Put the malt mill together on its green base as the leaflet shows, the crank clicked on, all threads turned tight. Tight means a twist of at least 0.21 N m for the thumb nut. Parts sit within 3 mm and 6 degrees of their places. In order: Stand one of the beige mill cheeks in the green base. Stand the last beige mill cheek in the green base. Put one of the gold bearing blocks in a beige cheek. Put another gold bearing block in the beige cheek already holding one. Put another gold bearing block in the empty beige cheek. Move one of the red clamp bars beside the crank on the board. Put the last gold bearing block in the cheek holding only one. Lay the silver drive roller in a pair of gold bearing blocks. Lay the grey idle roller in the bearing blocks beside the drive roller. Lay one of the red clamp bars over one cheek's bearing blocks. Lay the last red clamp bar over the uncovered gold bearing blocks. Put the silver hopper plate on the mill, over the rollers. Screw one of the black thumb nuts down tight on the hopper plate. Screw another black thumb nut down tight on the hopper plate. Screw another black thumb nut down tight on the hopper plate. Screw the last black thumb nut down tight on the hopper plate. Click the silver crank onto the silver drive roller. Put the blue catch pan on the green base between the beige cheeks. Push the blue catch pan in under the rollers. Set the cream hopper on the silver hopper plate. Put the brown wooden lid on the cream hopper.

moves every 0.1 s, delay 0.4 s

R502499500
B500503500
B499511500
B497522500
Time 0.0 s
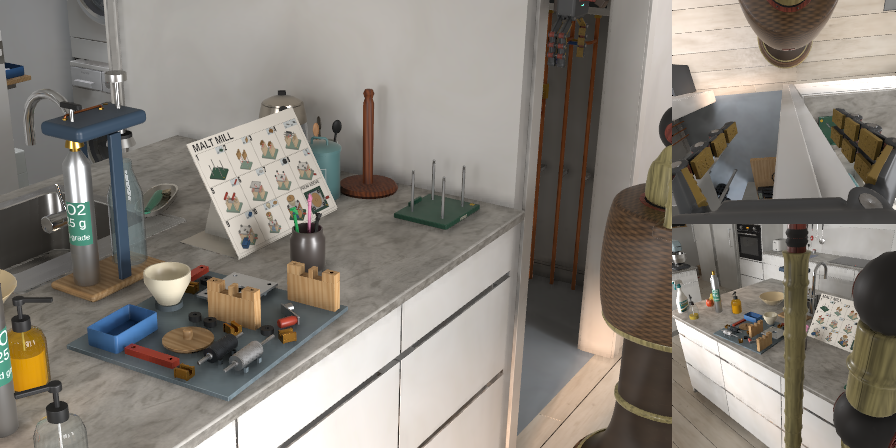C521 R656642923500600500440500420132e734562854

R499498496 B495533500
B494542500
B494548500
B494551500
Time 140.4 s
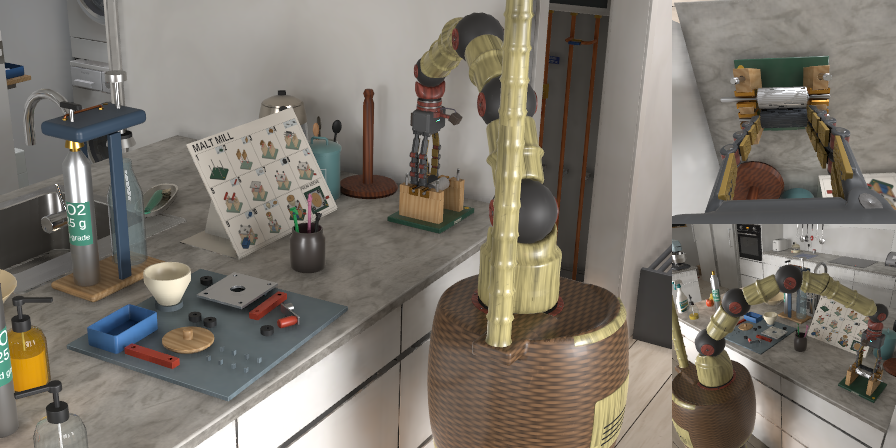C521 R564712900500600500444500417069e581604804

hold
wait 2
R501493498
R501483499
R500468498
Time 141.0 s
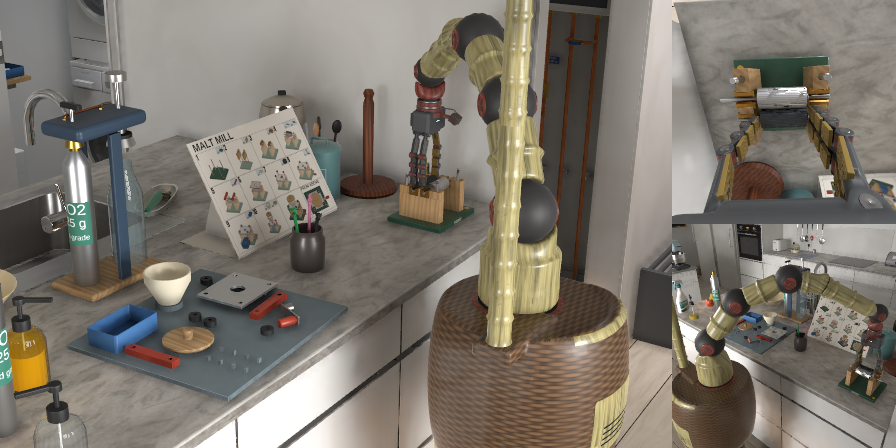C521 R564712900500600500444500417079e581604804

R498454495
R490450486500500500460
R478459470500500500460
R468473456500500500460
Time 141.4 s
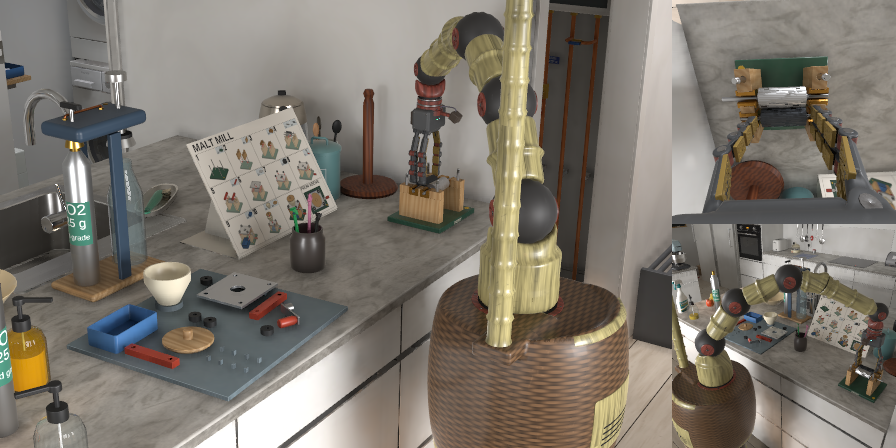C521 R564710900500600500444500417081e582603803

R463485448
R461493446
R461496446499499500460
R461496446499499500464
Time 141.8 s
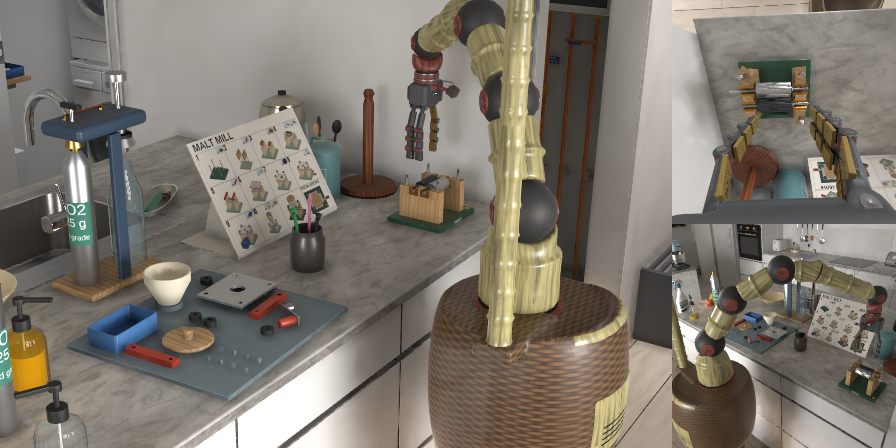C521 R560692894500600500444500417080e581593795

R461496446
R461496445
R461496446
R461497446499499501500
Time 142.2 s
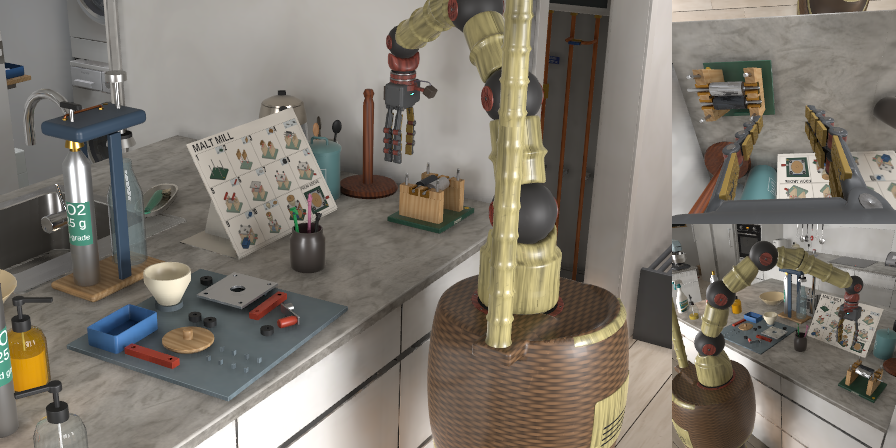C521 R543688872500600501444501417061e576583778

R460497446
R460497446
R460497446
R461498446498499500500
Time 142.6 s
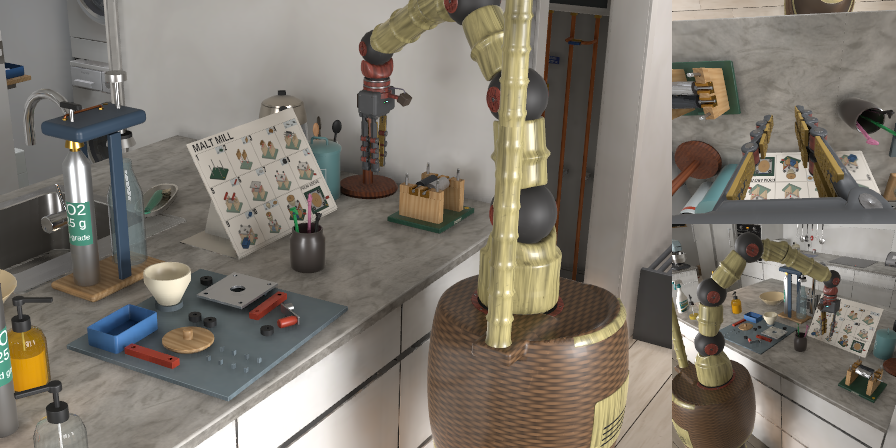C521 R526687849501600501444501417034e572576764

R461499446
R460499447499499501500
R460498447
R461499447499499501500
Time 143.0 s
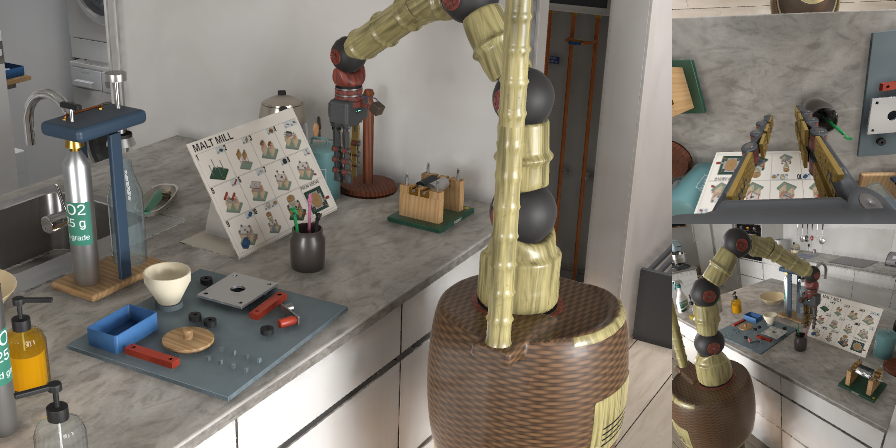C521 R512686829500600501445501417034e570573752

R461501447
R461505447499499501500
R461509448
R462514449
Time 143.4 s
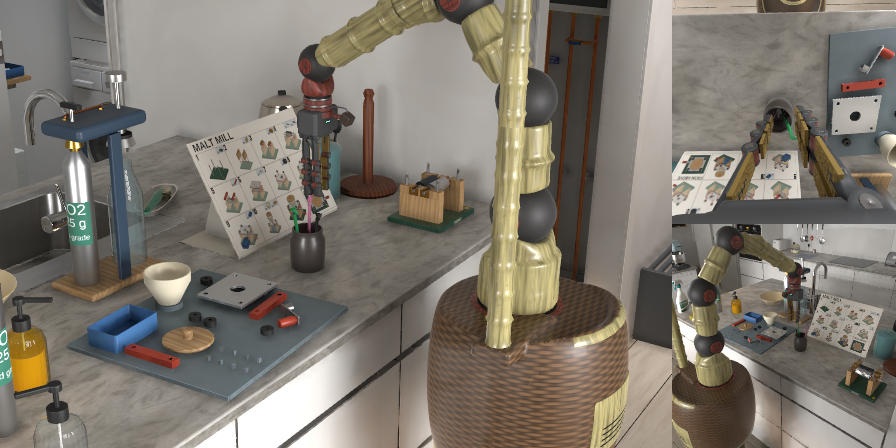C521 R492686803500600501446501416034e566572744

R463518450499499501500
R463520450
R463521450
R463521450
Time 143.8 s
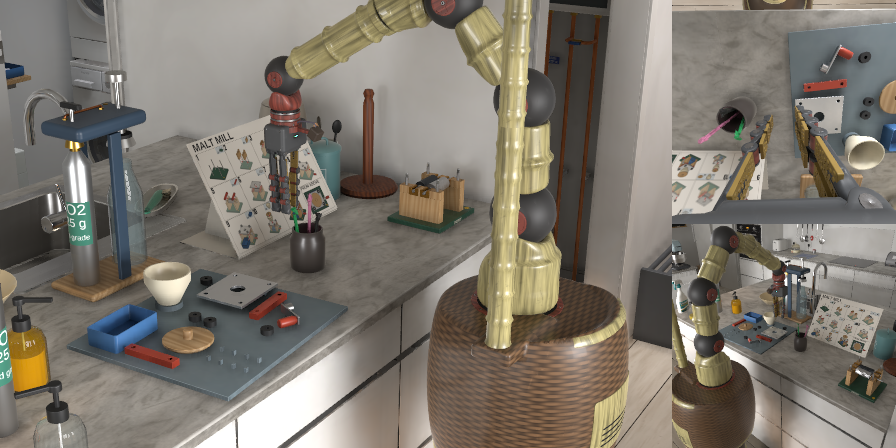C521 R476689780500600501447501415034e560573738

R463521451499499501500
R463521451
R463521450
R463520450
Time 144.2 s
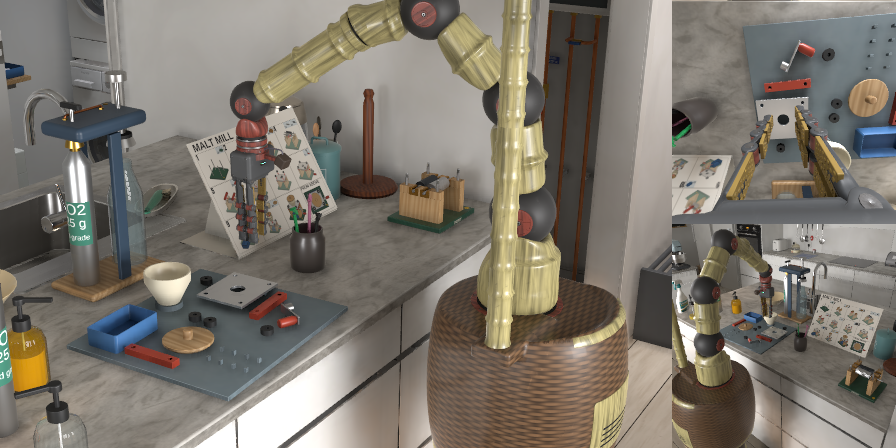C521 R462696761500600501448501415034e548577733

R463520450499499501500
R463520451
R463520452
R466519455
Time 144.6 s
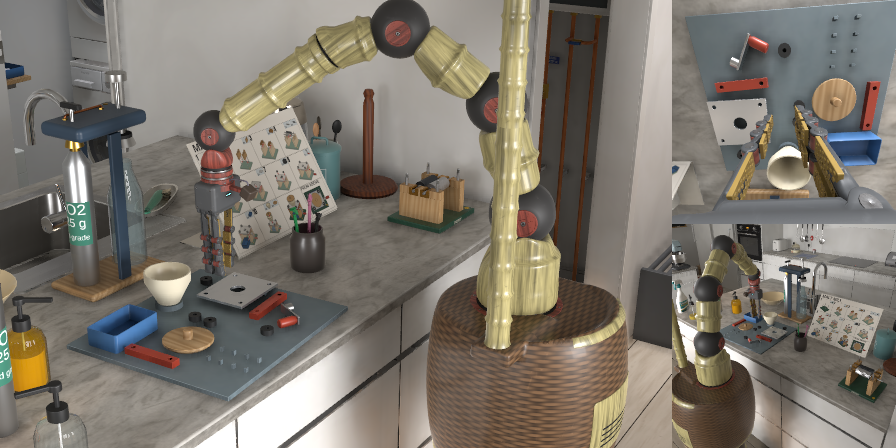C521 R444707737501600501449501414034e534585727

R471517460
R476515467
R481514474
R486512481
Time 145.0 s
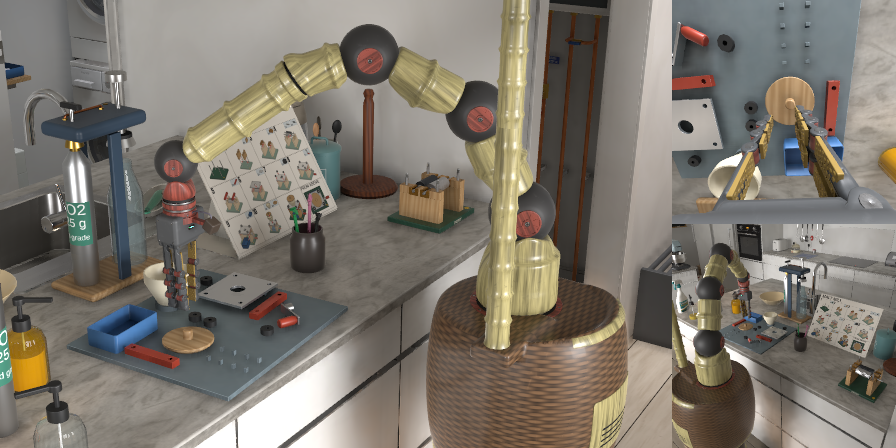C521 R428715716501600501449501414034e520596718

R492510489
R497508495
hold
R501499500
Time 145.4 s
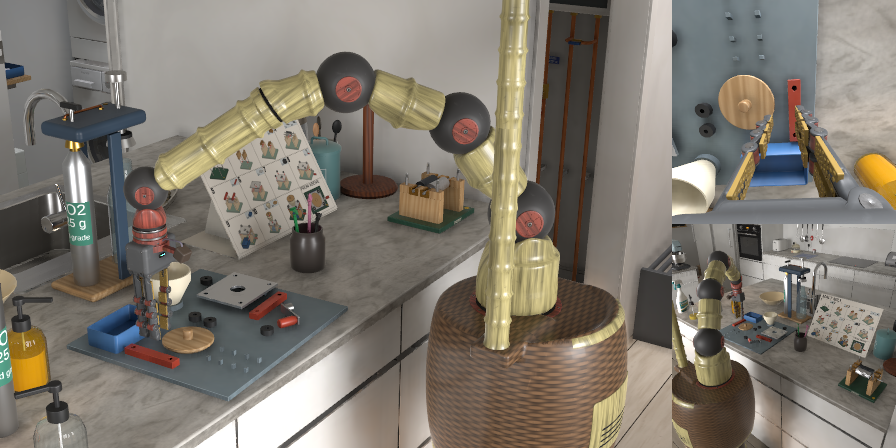C521 R417723701501600501449501414034e511606711

hold
hold
hold
hold
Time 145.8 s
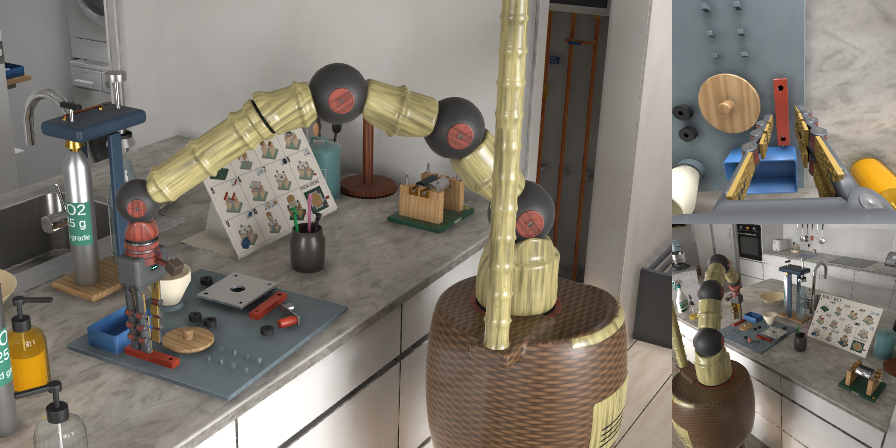C521 R414727698500600500449500414034e508609709

R502498502
hold
hold
hold
R502505501
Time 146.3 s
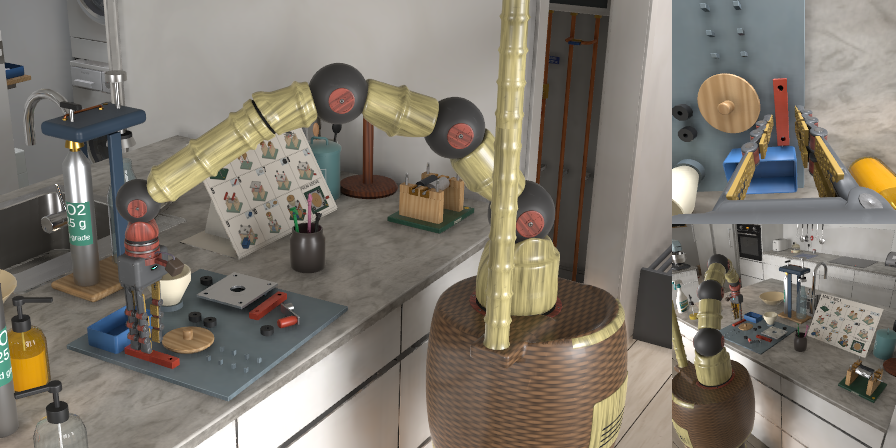C521 R414727698500600500449500414034e508609709

R502512501500499501500
R503514501
R502509501
hold
hold
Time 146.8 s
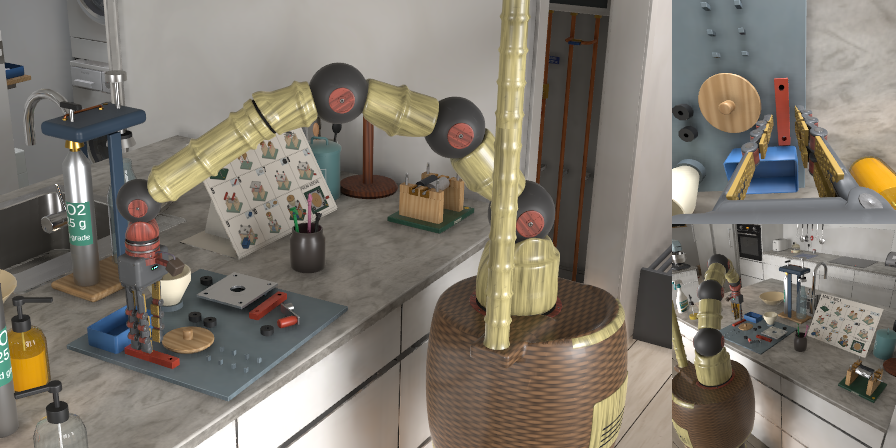C521 R414727698500600500449500414034e508610710

R502498500500500500479
hold
hold
hold
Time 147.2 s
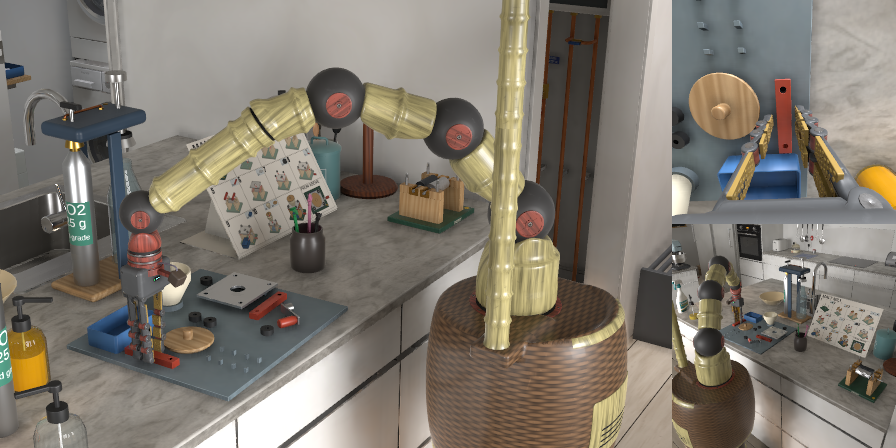C521 R415733698499600500450500413034e507612710

hold
hold
hold
hold
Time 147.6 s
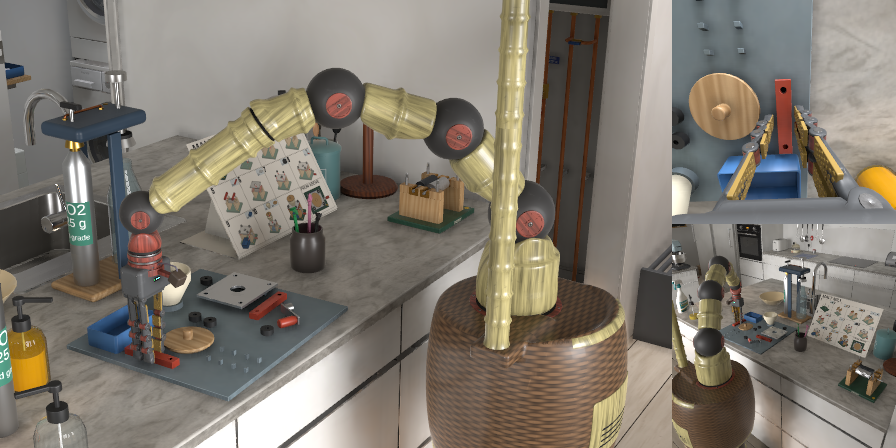C521 R415733698499600500450500413032e507612710

hold
hold
R501496500
R501491500
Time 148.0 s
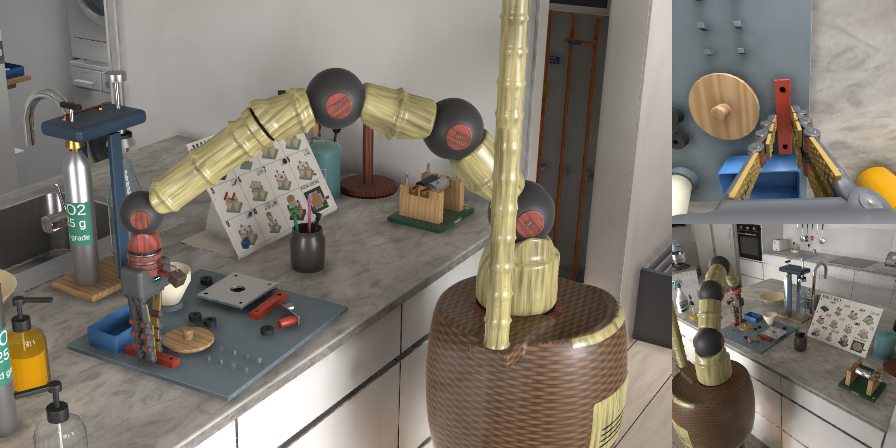C521 R415733698499600500450500413022e507612710

R501484500
R502481500
R502481500
R502484500
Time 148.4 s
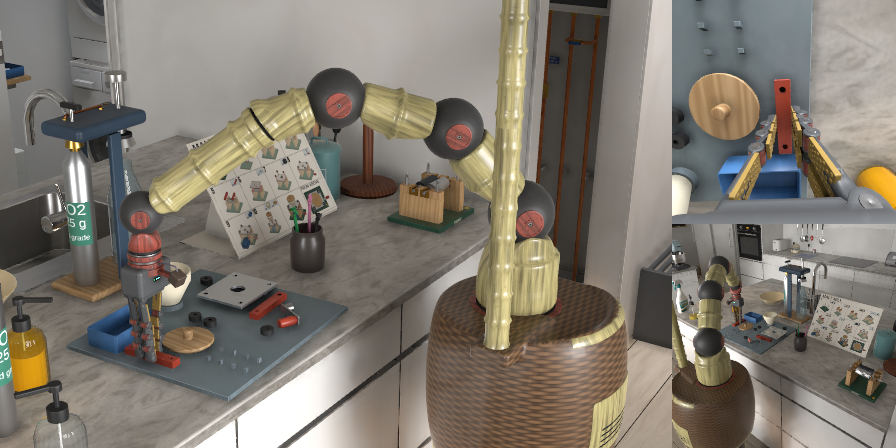C521 R415733698499600500450500413021e507612709

R501488500
R501494500
hold
R502498501
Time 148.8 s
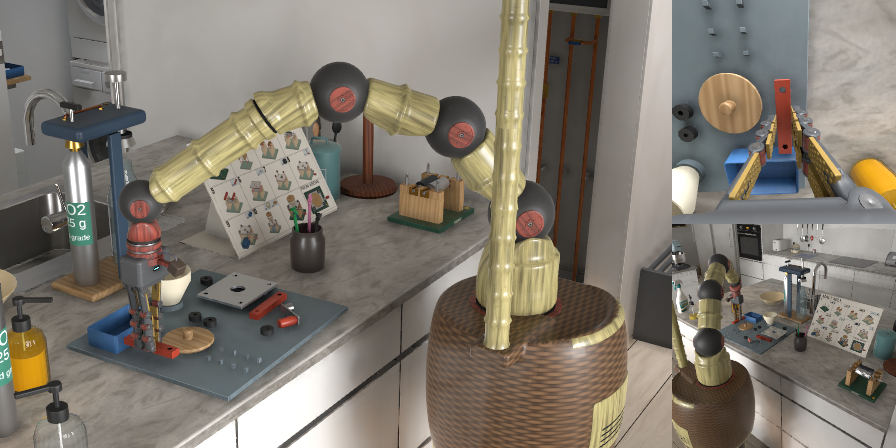C521 R415727698499600500450500413021e509609710

hold
hold
hold
R508492507
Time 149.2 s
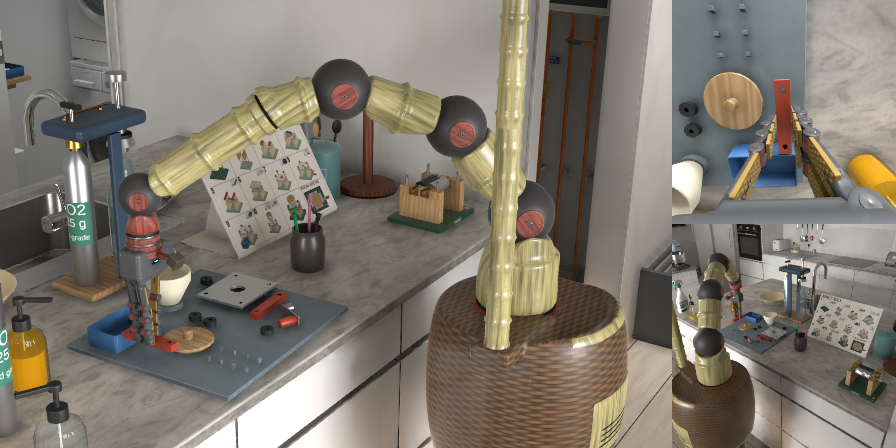C521 R415724698499600500450500413021e509608710

R515485517
R524478530
R532476541500501500500
R538476548
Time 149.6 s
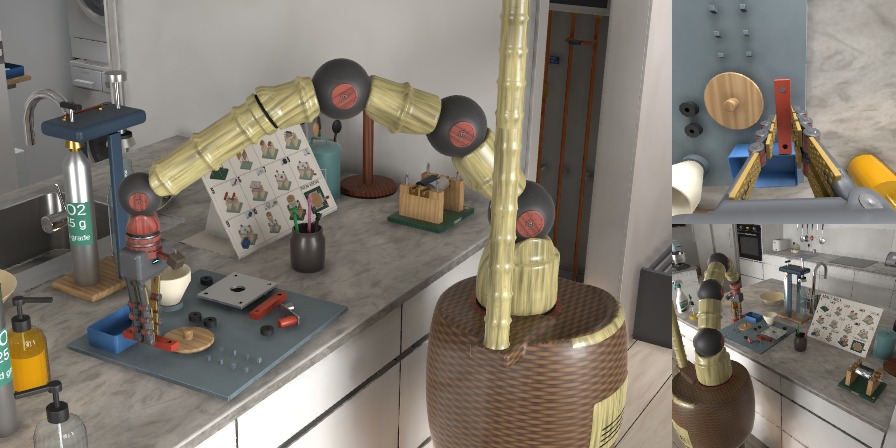C521 R415724698499600500450500413021e510608710

R540476550
R540476551
R541476551
R541476551501501499500
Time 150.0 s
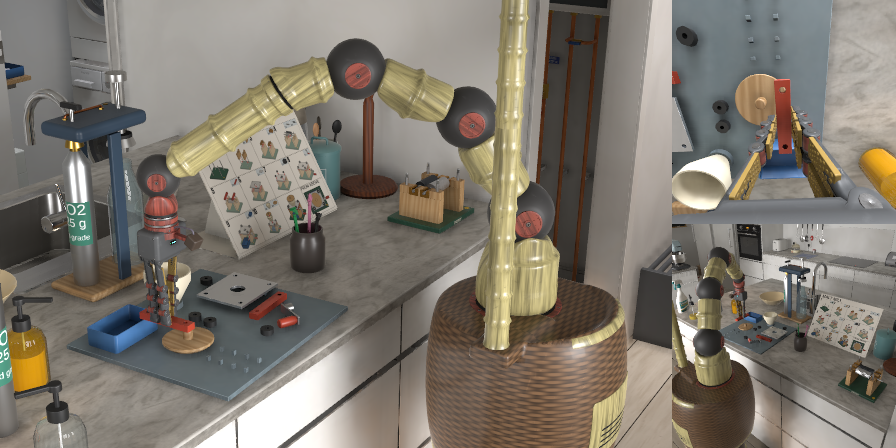C521 R421718708499600500450499413021e518598716

R541476552
R541476552
R541476552
R541476552
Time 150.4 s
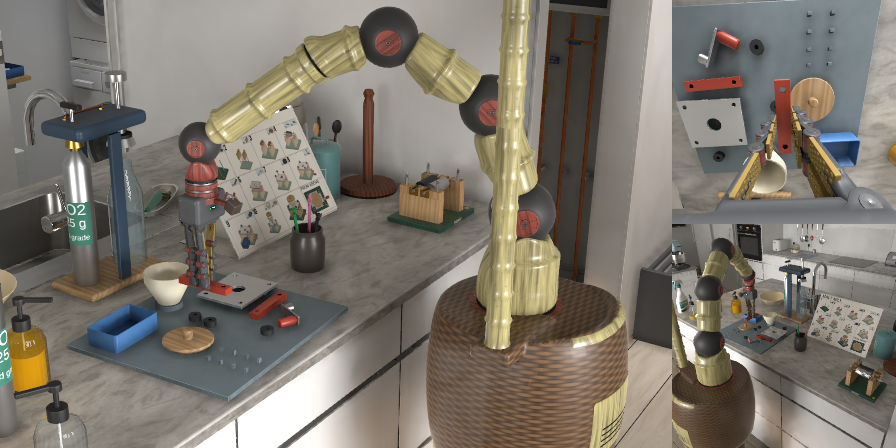C521 R438709729498600499449499414021e533586725

R540475552501501499500
R540475552
R541477553
R542480554500501499500
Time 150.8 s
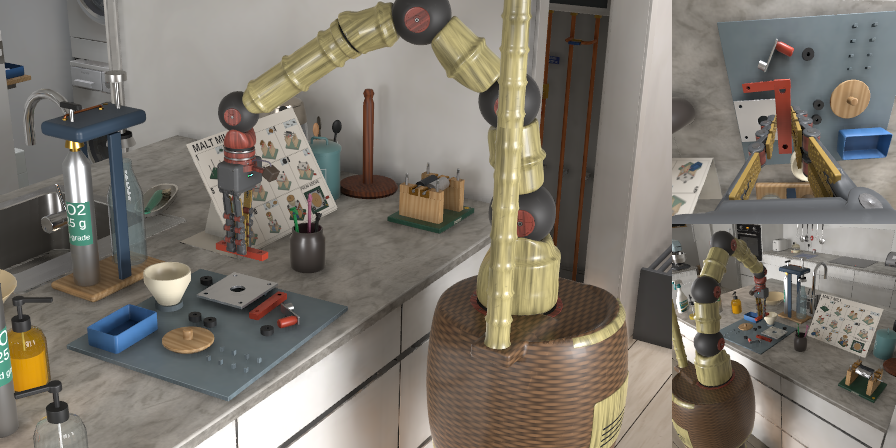C521 R455699751498600499449499414021e548578732

R542484554
R542490555
R542495555
R543498555501501499500
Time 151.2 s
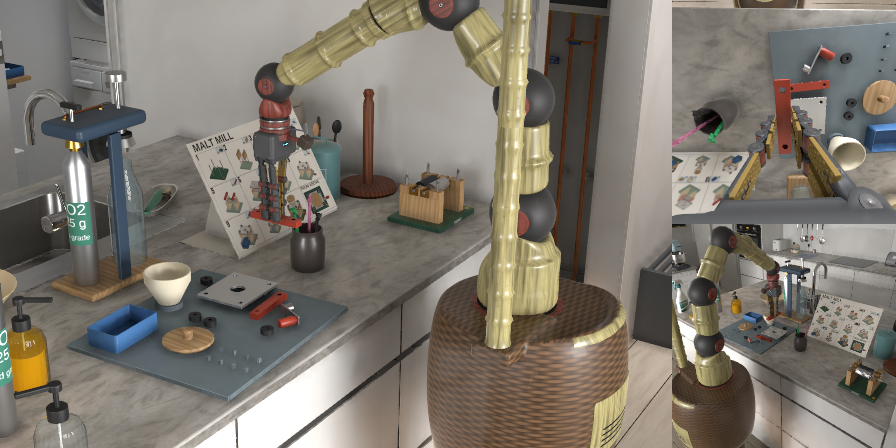C521 R472690773498600500448499415021e561572737

R543498556
R543498556501501499500
R543499556
R543500556
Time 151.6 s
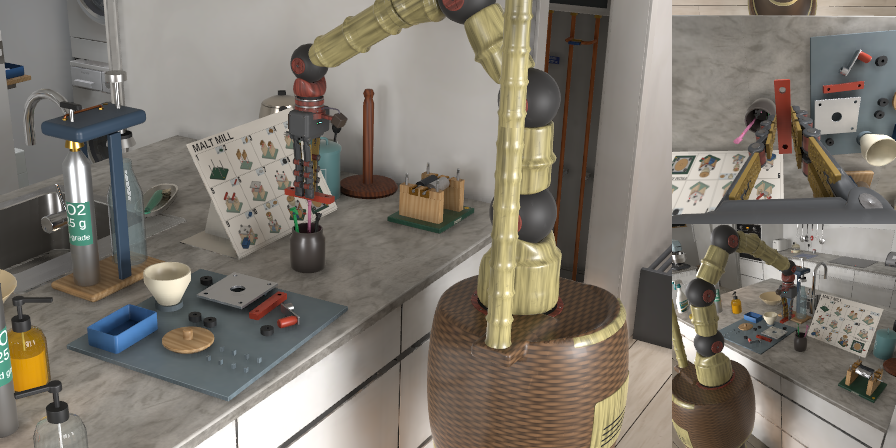C521 R491685799498600499447498415021e568571742

R543502555501501499500
R543504555
R543506555
R543507555
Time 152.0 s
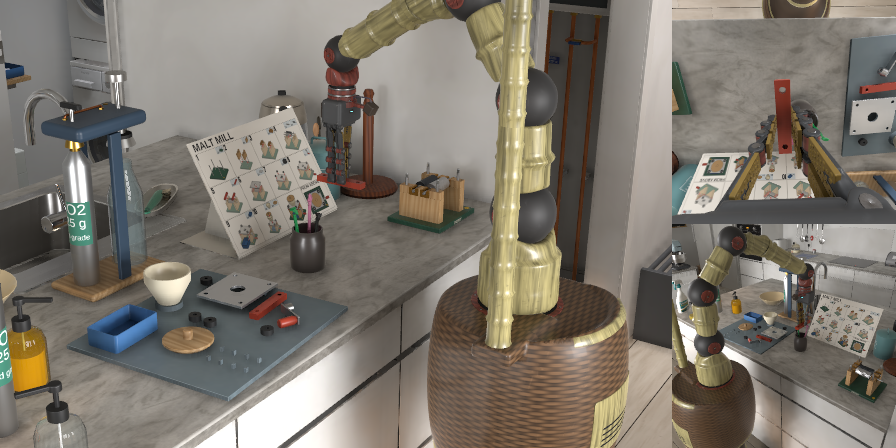C521 R509684823499600499446498416021e571572750

R543507555502501499500
R542507554
R542507554
R542508554
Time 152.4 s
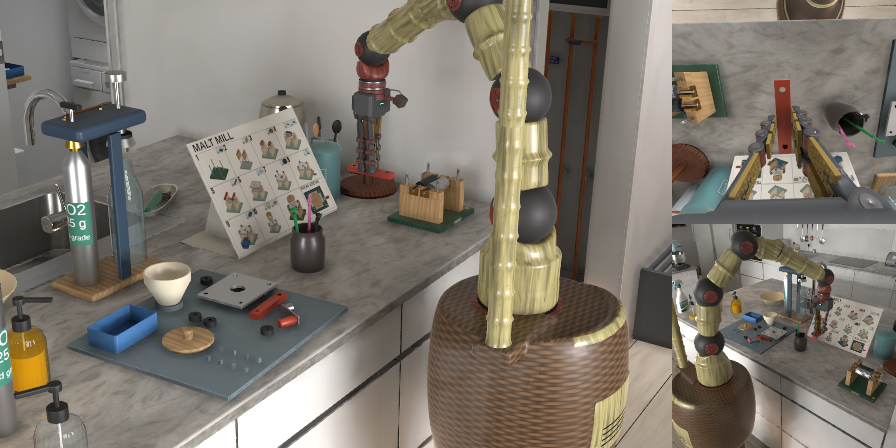C521 R527687846499600499445498416021e574575762

R542508554
R541507553501501500500
R540506551
R536506547
